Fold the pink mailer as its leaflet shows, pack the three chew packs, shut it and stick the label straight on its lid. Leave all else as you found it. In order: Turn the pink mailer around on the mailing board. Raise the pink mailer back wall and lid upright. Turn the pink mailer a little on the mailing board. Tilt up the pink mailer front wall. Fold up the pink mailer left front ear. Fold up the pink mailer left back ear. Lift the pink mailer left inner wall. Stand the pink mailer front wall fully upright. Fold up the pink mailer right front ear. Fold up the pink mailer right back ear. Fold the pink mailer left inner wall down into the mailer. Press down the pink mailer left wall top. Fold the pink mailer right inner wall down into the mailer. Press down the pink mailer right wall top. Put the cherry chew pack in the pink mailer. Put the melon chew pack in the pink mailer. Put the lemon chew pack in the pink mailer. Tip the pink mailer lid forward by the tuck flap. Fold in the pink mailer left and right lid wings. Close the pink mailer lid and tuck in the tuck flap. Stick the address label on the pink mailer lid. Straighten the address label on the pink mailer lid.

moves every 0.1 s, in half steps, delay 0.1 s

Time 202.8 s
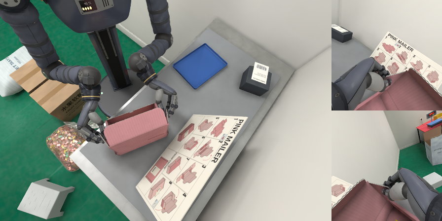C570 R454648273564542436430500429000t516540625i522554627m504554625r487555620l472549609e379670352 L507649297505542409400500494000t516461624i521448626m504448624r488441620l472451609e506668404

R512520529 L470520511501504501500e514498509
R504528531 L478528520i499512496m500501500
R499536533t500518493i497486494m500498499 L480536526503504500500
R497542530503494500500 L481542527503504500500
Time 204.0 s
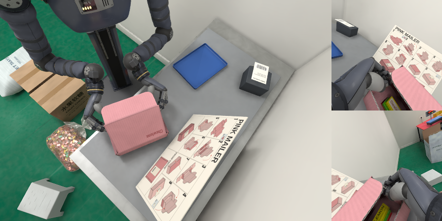C570 R451662285565541436430500428000t515540625i521555627m504554625r487555620l472549609e368671363 L500662307505541409400500495000t515462624i520447626m504447625r488441620l472451609e505670417

hold
Rt501509497i500492497m500499499
Rt501500500i500499500m500499500
Rt500499500i500502500m500502500r500502500l500502500 Li500514494m500500499
R506506498t500497500i499503500m500503500r500503500l500503500
Rt499497500i499503499m500504500r500505500l499505500
Rt500493500i499507499m500508500r500509501l499512501 L496504496t499487495m500502499
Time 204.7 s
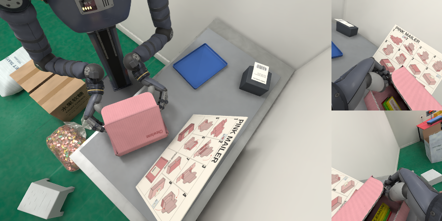C570 R452662285566542437431500428004t515538625i521558627m504556625r487556620l472550609e368671363 L500663307505542409400500495000t516462624i523447626m504447624r488441620l472451609e505670417

Rt500489499i500512498m500512500r500510501l500517500
Ri500512498r500508501
Rt500494500i501506499m500504500r500503500
Ri500499500r500501500l501504500
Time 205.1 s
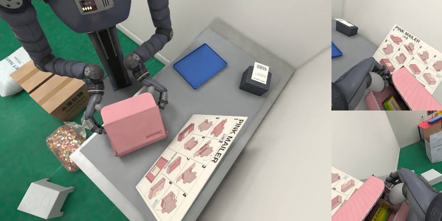C570 R452662285566542438431500427027t515527624i521570625m504568625r487567621l472567610e368671363 L500663307504542409400500495000t516462624i524448626m504448624r488441620l472451609e505670417

hold
Rl500501500
hold
R499498499
hold
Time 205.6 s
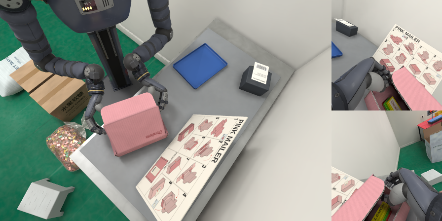C570 R452662285566542438431500427027t515526625i521568625m504567625r487568621l472570610e368671363 L500663307504542409400500495000t516462624i524448626m504448624r488441620l472451609e505670417

hold
R499500499
hold
R491496511501500501500e489498499
R478490533503498503500e474496513
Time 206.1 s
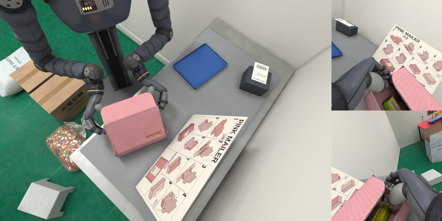C570 R451662286566542438431500427027t515526625i521568625m504567625r487568621l472570609e368670362 L500663307504542409400500495000t516463624i524448626m504448624r488441620l472451609e505670417

R463486543e460492524
R454484538503498503500e452488524
R448484519503496503500e445482511
R442484498503496503500e439478498 Lt499486495i496514494
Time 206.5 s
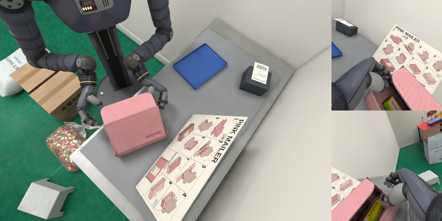C570 R444659293566545440432500426027t515526625i521568625m504567625r487568621l472570609e361669366 L500663307504542409400500495000t516463624i524448626m504448624r488441620l472451609e505670417

R453478480505490509500t500492499i500508500m500509500r500509500l500509500e447476470
R478466472509480519500t500484499i500516500m500516500r500516500l500517500e466478434
R502456463511470528500t500480499i500519500m500520500r500515501l500517500e488478401
R517450461512464535500t500486500r500514500l501511499
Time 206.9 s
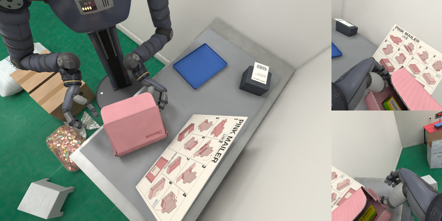C570 R436652288567557452444497417054t515512624i521582625m504582625r487581622l472585610e350663354 L500663307504542409400500495000t515462624i520448626m504448624r488441620l472451609e505670417

R524448460515460538500r500508500
R526448463515460538500l500502499
R534452472515460538500
R545458484515460538500e558452390
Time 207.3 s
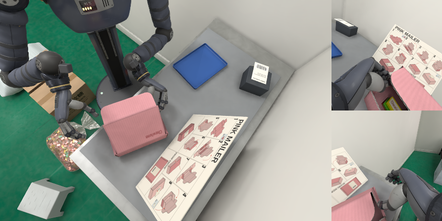C570 R442642282558578477471494404068t515505624i521588625m504588625r487589622l473587610e357656328 L500663307504542409400500495000t514462624i520448626m504448624r488441620l472451609e505670417

R555470499516458536500e568454405
R560480511513458536500
R563486519513460536500
R564490524513460536500e575446434
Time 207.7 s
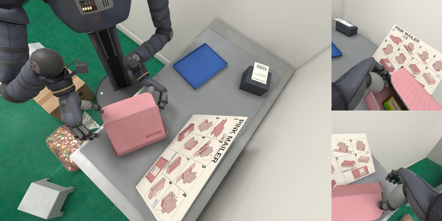C570 R453638284538593501502500400068t515505624i521588625m504589625r487589622l473587610e373646311 L500663307504542409400500495000t514462624i520448626m504448624r488441620l472451609e505670417

R564492524513460536500e564428433
R562492522513460536500e560418439
R562490522515460535500e566416447
R562492522515460535500e568416456
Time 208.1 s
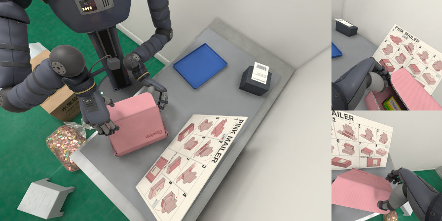C570 R466636290508598518530515406068t515505624i521588625m504589625r487589622l473587610e387630298 L500663307504542409400500495000t514462624i520448626m504448624r488441620l472451609e505670417

R562494525515460535500e572416466
R562494525513462536500e576416478
R562508525510468529500e570428489
R559536525506482516500e551454497
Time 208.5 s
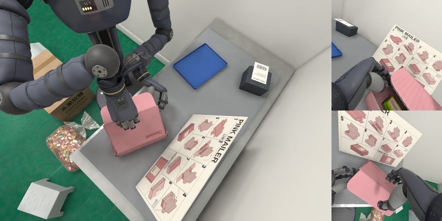C570 R478636296477594525548533419068t515505624i521588625m504589625r487589622l473587610e403613292 L500663307504542409400500495000t514462624i520448626m504448624r488441620l472451609e505670417

R541544520502492506500e528480502
R518524508e508494501
R503506500
hold
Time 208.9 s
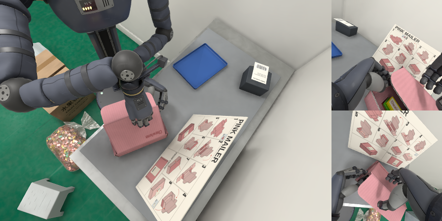C570 R483642299473593525550536421068t515505624i521588625m504589625r487589622l473587610e407610293 L500663307504542409400500495000t514463624i520448626m504448624r488441620l472451609e505670417

Lt502487496i500515494
hold
R499502499 Lt501490497i499511496
R496510501497502497500e490500498 Lt499496499i498504498m500499500
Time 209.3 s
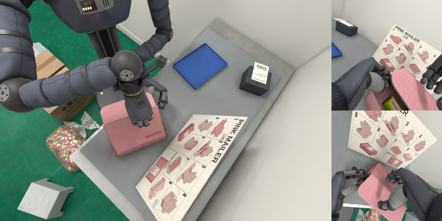C570 R483642299474593525550535421068t515505624i521588625m504589625r487589622l473587610e407610293 L500663307504542409400500495000t516463624i523448626m504449623r488441620l472451609e505670417

R494520502496502496500e483500496 L499500499t498500500i498499500r500499500l500499500
R493526504493504495500e483502496 Lt499502500i500497500m500497501r500497500l500497500
R493524504493504495500e483502496 Lt499503499i499497499m500496500r500496500l500496500
R497514503496502496500e490502498 Lt499504499i499495500m500495500r500495500l500495500
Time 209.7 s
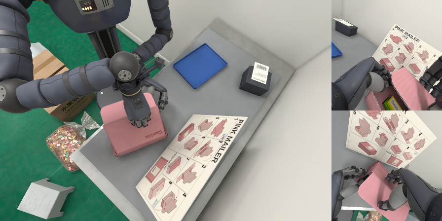C570 R482646299477595522549531419068t515505624i521588625m504589625r487589622l473587610e404610292 L500663307504542409400500496003t515465625i521446626m504447624r488439620l473449609e505670417

R499508501499500499500e493500498 L501498499t500510500i499486500m500488501r500489501l499485500
Ri501501501 Lt500507501r500492501l500487500
Li500492499m500492501r500497501l500491500
R500502500 L501500501m500496501r500502500l501493500
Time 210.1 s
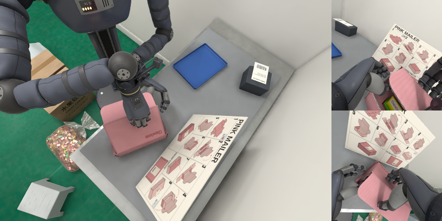C570 R482647299479595521549529418069t515505624i521588625m504589625r487589622l473587610e403610291 L500663306504542409400500496024t515473624i520433626m504435625r488430621l472435609e506670417

Rt501500500 L500498506
L494492527506502500500
L489486547508504501500
L495482558510506499500
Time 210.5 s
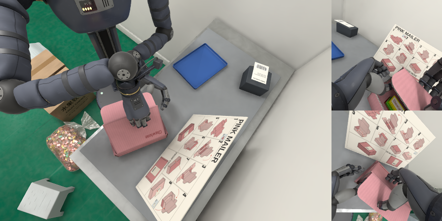C570 R482647299479595521549529418069t515505624i521588626m504589625r487589622l473587610e403610291 L499662312502545411400500498026t515473625i520432625m504433625r488432621l473430610e506670420

L506478556510504499500e523492535
L525478550511504501500e535488530
Ri500501499 L539480541511506501500t500504500i501497501m500497500r500497500l499497500e545484530
L541484522510514494500t500512500i501489501m500488500r500489500l499489500
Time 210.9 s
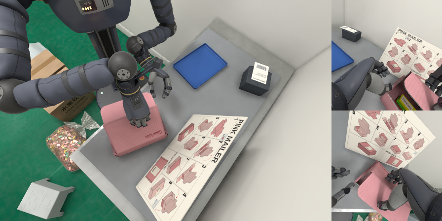C570 R482647299479595521549529418069t515505624i521588626m504589625r487589622l473587610e403610291 L503657323499552415400500501027t515474625i521432625m504432626r488431621l473429610e513668428

L538490504511524488500t500520500i500481501m500481500r500483501l500481499
L535496485510534484500t500524500i500477500m500482501r500478500l500481498
Rt499500500 L530498474508542479500t500517499m500484499r500484500
L527502468509546476500m500490499r500490499
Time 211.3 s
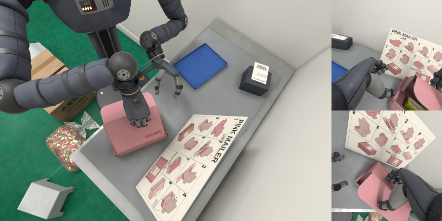C570 R482647299478595521549529418069t515505624i521589625m504589625r487589622l473587610e403610292 L510656321486559421404511525073t515498625i521408626m504411626r488409622l472408608e529660432

L526502466509546476500l500498499e589432501
Rt500501500i500500501 L526502466510544478500l500498499
L526502466510544478500
L522504465509546476500l501500500
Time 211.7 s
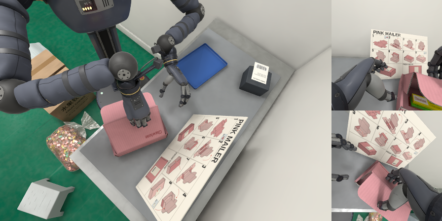C570 R482647299478595521549529418069t515505624i521589626m504589625r487589622l473587610e403610292 L515657314472568432420523556080t515501624i521406626m504406625r488405621l472406607e546646431

Ri500499500 L518504463509546476500
L512504460509546476500l500501501
L508504458510546478500
L503506458510546478500l499499500
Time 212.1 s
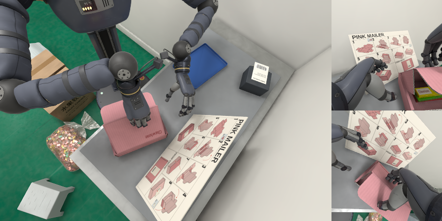C570 R482647299478595521549529418069t515505624i521589625m504589625r487589622l473587610e403610292 L518658307464578448448530580080t515501624i521406626m504406625r488405621l473406607e556633425

L498506459509546476500l500498499
L494506457509544476500l500498499
L491506457509544476500
L490508458509546476500
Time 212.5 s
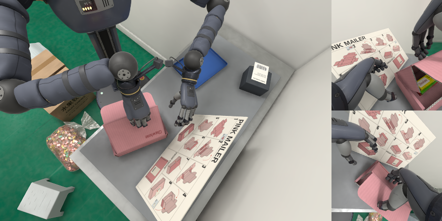C570 R482647299478595521549529418069t515505624i521589625m504589625r487589622l473587610e403610292 L517660298464587466483530594080t515501624i521406626m504406625r488405621l473406608e562621412

Ri501499500 L491508460510546475500
L491506460511544477500
L488506460510544478500
L487506461509546476500
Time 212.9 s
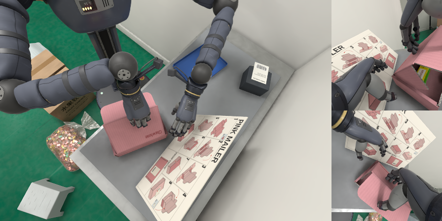C570 R482647299478595521549529418069t515505624i521589625m504589625r487589622l473587610e403610292 L515662290471594484519522596080t515501624i521406626m504406625r488405621l473407608e561612395

Ri500499500 L487508461509546476500
Rt500500501 L487506461509546476500
L487508464508544479500e462492427
L493504477504528486500
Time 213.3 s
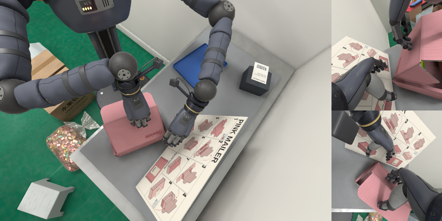C570 R482647299478595521549529418069t515504625i521588625m504589625r487589622l473587610e403610292 L513664283484599498552510585080t515501624i521406626m504406625r488405621l473407608e554611379

Rt500501500
Rt500502500i500498500m500499500
Rt500509500i499495500m500497500 L500498503
R499502501t500515499i499491500m500495500 L494506500
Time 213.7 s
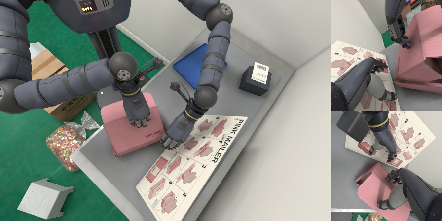C570 R482647299478595521549529418067t515506625i521588625m504588625r487589622l473587610e403610291 L513664282486599499556509582080t515501624i521406626m504406625r488405621l473407608e553610377

R496508504493500495500t500513499i500492500m500497500 L475538496
R492512509489502491500t500506499i500496500m500499500 L458570497500502500500
R494510508492502494500t500499500i500499500m500502500 L464562505
R497504505t500501500i500492500m500495500r500486500l500497500 L481534512500500500500
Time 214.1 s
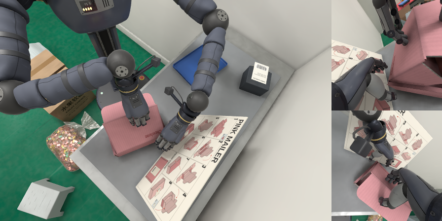C570 R482649300483597516550523416055t515515624i521586625m504585625r487589622l473587610e401611291 L506675281486599499557509582080t515501624i521406626m504406625r488405621l473407608e550616376

Rt500499500i500492500l500490499 L493512514
R500504503499500499500t500499500i500493500m500495500r500489500l499493500 L496504514
R495512507486500491500t500497500i500498500m499500500r500499500l499497499
R492520512474500483500t500496500i500502500m500503500r500506500l499506499
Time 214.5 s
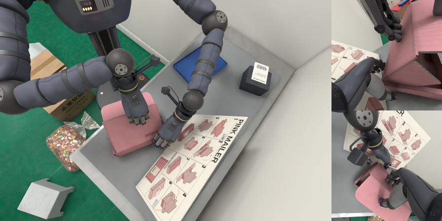C570 R482650301485598512550517415053t515513624i521581625m504580625r487576622l472579610e400612291 L506676284486599499557509582080t515501624i521406626m504406625r488405621l473407608e551616377

R492522512467500481500t500495500i500505500m500505500r500510500l500508499
R494520511467498481500t500497500i500503500m500502500r500506500l500506499
R495518507467498481500t499498500m500501500 Li500500499
R499516501469498480500t499502500i500496500m500497500r500497500l500498500
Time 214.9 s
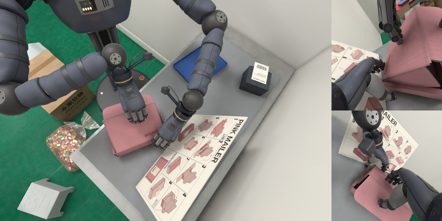C570 R481653302497600491551494414059t516510624i521584625m504584625r487584622l472586609e397615292 L506676284486599499557509582080t515501624i521406626m504406625r488405621l473407608e551616377

R500510494471496483500t499506500i500498500m500499500e487506501
R502504490474496486500t500512500i500496500m500498500r500495500l500495500
R501506492473496484500t501517499i500494500m500497500r500496500l500496500
R499516499467496481500t500509500i500498500m500499500
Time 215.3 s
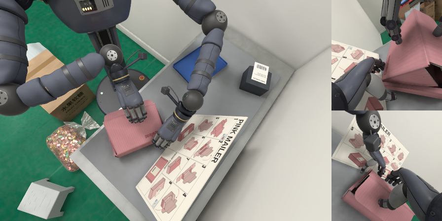C570 R481655300511594469551468420051t515514624i521580625m504582625r487579622l472581609e394618292 L506676284487599499556509582081t515501624i520404625m504406625r488405621l473407608e551616377

R497526505466496479500 Li502502501
R494532511467496481500e498528513
R492538515471498483500t501500500e501530513 Li503503501
R493540514475498484500t501498500m500499500r500501500l500501500e503532516 Li503503501
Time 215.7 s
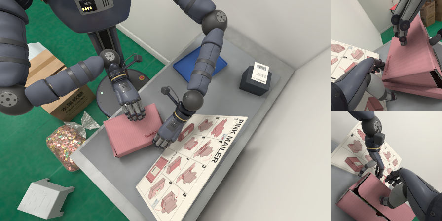C570 R481659302523584451548447430047t515518624i521579625m504581625r487578622l472581609e393622294 L506676284487599499556509582081t515501624i520404625m504406625r488405621l473407608e551616377

R497528508484500490500t500496500m500498500
R499512501493500495500 Li503503501
Rt500497500r500501500
Li502503500
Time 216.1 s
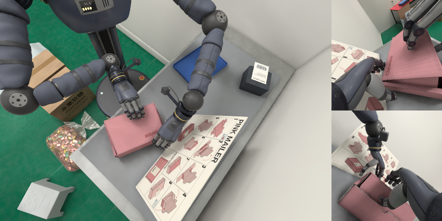C570 R480664303528578444545438436049t514515624i521580625m504579625r487579622l472581609e393627296 L506676284486599499556509582080t515501624i521405626m504406625r488405621l473406608e551616377

Rt501498501
Rt501498501
R497502500505500503500t501492501i500506500m500506500r500506500l500506500
R491500502518502505500t501491500
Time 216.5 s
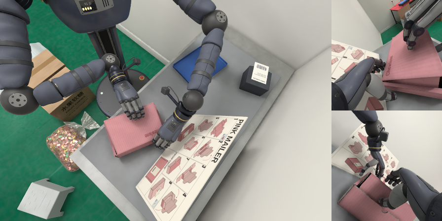C570 R480664303527579445545439435054t515512625i521581625m504580625r487581622l472583609e393627296 L506676284486599499556509582079t515501624i522407625m504406625r488405621l473406607e551616377

R487498506528502507500t501492500
R484500509531500508500t500499499
R485504508525500507500t500502500l500501500e482490495 Li500500501
R490512509517500504500t499503500e490496498 Li499499500
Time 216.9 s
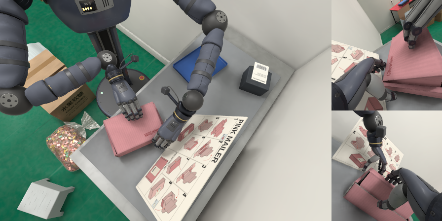C570 R477665305522590462548456424064t516507624i521586625m504585625r487585622l472588609e388625295 L506676284486599499557509582079t515501624i522408626m504406625r488405621l473406607e551616377

R494520508
R495530510i500498500
R495532510501500501500i500497500m500497500 Li499499499
R495534507 Li500499500
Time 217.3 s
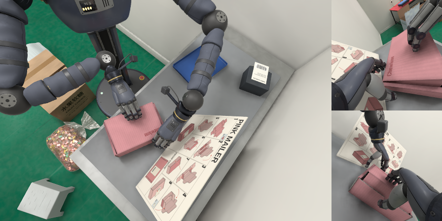C570 R476669307522591465548459422064t515508625i521587625m504588625r487585622l472588609e388627296 L505676284486599499557509582079t515501624i521407625m504406625r488405621l473406607e551616377

R497534505i500496500m500496500 Li500499500
R498532504
R499526501m500495500e504506504
R499516501
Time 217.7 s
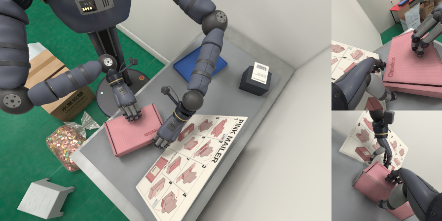C570 R475675308522591465548459422063t515508625i521584625m504588625r487585622l472588609e387630297 L506676284486599499557509582080t515501624i521406625m504406625r488405621l473406607e551616377

Rm500494500
hold
Rm500493500
R499490501t500492500i500509501m500502501r500509500l500507498 L504484499t500493500i500505500m500505500r500506500l500505502
R497454500t500489499i500514500m500507500r500512500l500509497 L516452497
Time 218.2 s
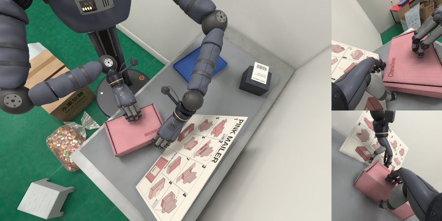C570 R475674308522591465548459422064t515507625i521586626m504586626r487587622l472590609e387630297 L506675284486599499557509582078t515500624i521407625m504406625r488406621l473407608e551616377

R486430491t500490500m500510500l500508497e488466484 L525432507497496500500i500505500m500505500r500506500l500505501e524462518
R462438475i500505499m500508499e456456480 L525440537492490499500t500495500i500505500m500505500r500506500l500503500
R440458462e423456485 L520458562487484501500i500505500m500505500
R426472456i500499500e404458494 L514470573483480502500t500496500i500502500m500501500
